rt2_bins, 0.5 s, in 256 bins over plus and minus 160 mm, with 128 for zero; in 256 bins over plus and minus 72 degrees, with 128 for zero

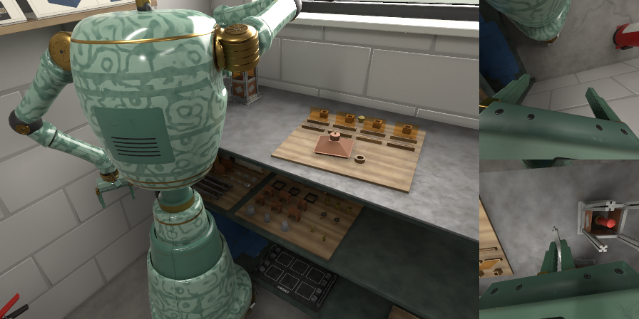R 464 -111 1079, -8 1 -100, 31 95 -1, 8. L 131 324 646, 0 1 -100, -56 83 1, 110. Base. Camera -817 -393 1497, 82 16 -54, 16 -99 -6

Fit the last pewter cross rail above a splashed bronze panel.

0 129 179 127 128 129 112 255 128 128 128 128 128 128 0 128 128 128
